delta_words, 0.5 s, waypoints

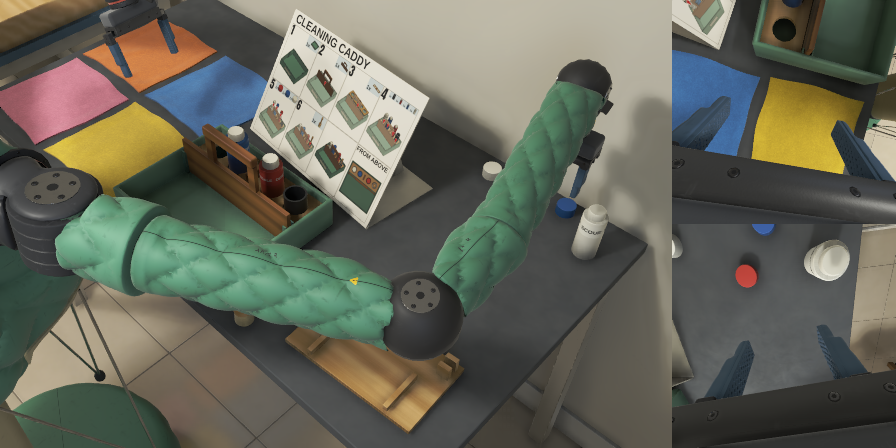R 395 932 995, -1 100 0, 79 1 -61, 69. L -397 904 1343, 29 92 -28, -68 0 -73, 110. Base. Camera 1929, 0 72 69, 100 0 0

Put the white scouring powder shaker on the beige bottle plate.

R right 88 down 19 near 3 ccw 1 L right 0 B500500500
